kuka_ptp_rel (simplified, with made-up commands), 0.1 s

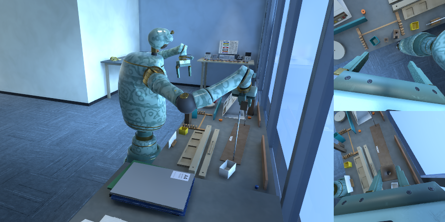R joints 70 66 -39 91 131 -102 -2, 539 -370 377, 35 48 -80, 81 -59 0, 34. L joints 111 89 -79 135 150 -119 31, 322 335 380, 10 -16 -98, -84 -54 1, 110. Torso joints 319. Base. Camera 44 -1454 744, 7 93 -35, 100 -7 2

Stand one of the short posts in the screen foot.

R: PTP_REL {A1 0.31, A2 -0.74, A3 -0.28, A4 0.62, A5 0.33, A6 -0.51, A7 -0.05}
R: GRIP(0.8)
